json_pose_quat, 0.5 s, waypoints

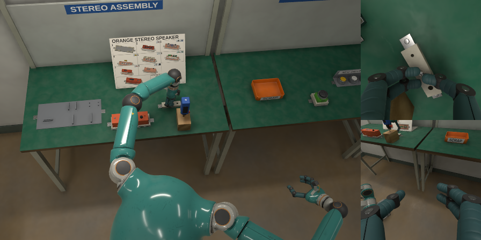R 428 -506 128, 47 66 -58, 82 -57 0, 62, tips 0 -40 145, 12 39 147, -12 39 147. L 653 249 19, -10 0 -99, 99 2 -10, 1, tips 0 11 129, 12 -9 131, -12 -6 129. Base. Camera -320 -147 1591, 49 17 -86, 40 -91 5
{"right": {"position": [0.428, -0.506, 0.128], "rotation": [0.210, -0.789, -0.411, -0.405], "gripper": 0.062, "thumb": [0.000, -0.040, 0.145], "index": [0.012, 0.039, 0.147], "middle": [-0.012, 0.039, 0.147]}, "left": {"position": [0.653, 0.249, 0.019], "rotation": [0.035, -0.700, -0.713, 0.037], "gripper": 0.001, "thumb": [0.000, 0.011, 0.129], "index": [0.012, -0.009, 0.131], "middle": [-0.012, -0.006, 0.129]}, "base": [0.000, 0.000, 0.000]}

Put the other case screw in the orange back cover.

{"right": {"position": [0.427, -0.506, 0.129]}, "left": {"position": [0.653, 0.249, 0.033], "gripper": 0.000, "thumb": [0.000, 0.009, 0.129], "index": [0.012, -0.005, 0.129], "middle": [-0.012, -0.006, 0.130]}}
